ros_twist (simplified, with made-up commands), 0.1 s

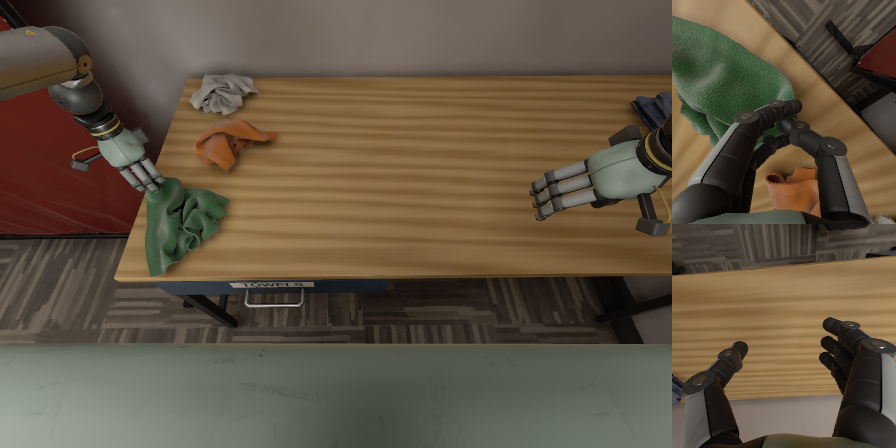R 407 -402 1001, 19 1 -98, -2 100 1, 86, tips 0 -53 145, 23 51 146, 0 51 147, -23 51 147. L 566 450 839, -17 -13 -98, 77 60 -22, 1, tips 0 5 143, 23 10 142, 0 -14 147, -23 4 142. Base. Head 0 60. Camera 121 0 1427, 49 0 -87, 0 -100 0

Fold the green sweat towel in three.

right_twist: {linear: {x: 0.000, y: 0.000, z: 0.000}, angular: {x: 0.00, y: 0.00, z: 0.00}}
right_gripper: {position: 0.085}
right_thumb: {thumb_x: 0.000, thumb_y: 0.000, thumb_z: 0.000}
right_index: {index_x: 0.000, index_y: 0.000, index_z: 0.000}
right_middle: {middle_x: 0.000, middle_y: 0.000, middle_z: 0.000}
right_ring: {ring_x: 0.000, ring_y: 0.000, ring_z: 0.000}
left_twist: {linear: {x: -0.012, y: -0.017, z: 0.035}, angular: {x: 0.00, y: 0.00, z: 0.00}}
left_gripper: {position: 0.000}
left_thumb: {thumb_x: 0.000, thumb_y: 0.000, thumb_z: 0.000}
left_index: {index_x: 0.000, index_y: 0.000, index_z: 0.000}
left_middle: {middle_x: 0.000, middle_y: 0.000, middle_z: 0.000}
left_ring: {ring_x: 0.000, ring_y: 0.000, ring_z: 0.000}
cmd_vel: {linear: {x: 0.000, y: 0.000}, angular: {z: 0.00}}
head: {pan: 0.00, tilt: 0.00}
